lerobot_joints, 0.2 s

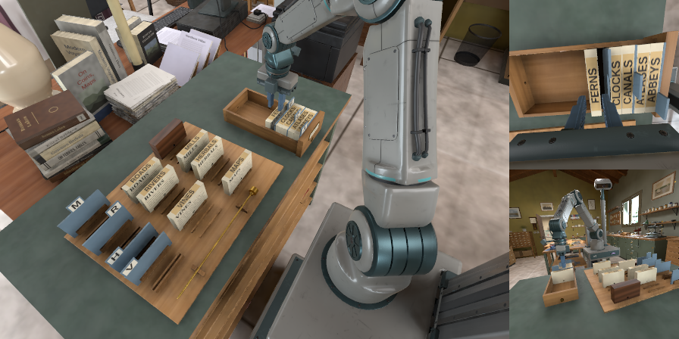R joints 57 36 22 99 -17 48 -116, 456 -349 116, 0 -1 -100, -100 3 0, 25. Torso joints 565. Base. Camera 156 260 697, 32 -50 -81, -86 -52 -2
{"j1.pos": 57.1, "j2.pos": 35.6, "j3.pos": 21.7, "j4.pos": 99.0, "j5.pos": -17.2, "j6.pos": 48.1, "j7.pos": -115.8, "grip.pos": 23, "t1.pos": 564.7, "forward.pos": 0.0, "left.pos": 0.0, "turn_left.pos": 0.0}

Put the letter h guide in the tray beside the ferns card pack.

{"j1.pos": 54.5, "j2.pos": 30.4, "j3.pos": 22.8, "j4.pos": 102.6, "j5.pos": -16.1, "j6.pos": 49.4, "j7.pos": -112.2, "grip.pos": 23, "t1.pos": 564.6, "forward.pos": 0.2, "left.pos": 0.0, "turn_left.pos": 0.0}
